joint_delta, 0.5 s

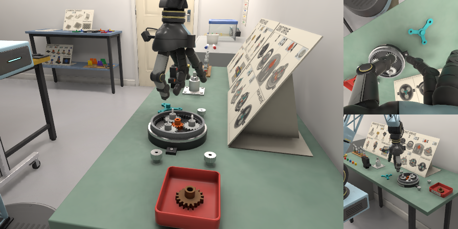R joints -2 31 15 114 -15 38 -30, 626 127 100, -2 -2 -100, 54 84 -3, 27, tips 0 -27 176, 30 124 158, 0 24 178, -30 125 157. Torso joints 472. Camera 681 -533 313, -7 91 -40, 100 8 1

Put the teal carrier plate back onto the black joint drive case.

R530527601498425493237501t500500500i500502499m500500500r500500500
